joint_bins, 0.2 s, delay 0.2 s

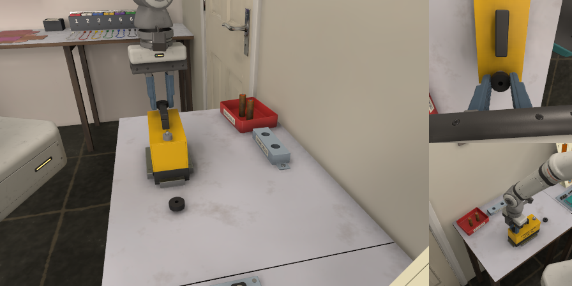R joints -43 18 125 0 37 103, 361 281 935, -1 0 -100, -86 -51 1, 26. Torso joints 493. Base. Camera 605 -312 1182, -18 86 -49, 98 20 -1

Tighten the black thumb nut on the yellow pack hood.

128 129 127 128 130 203 0 128 128 128 128
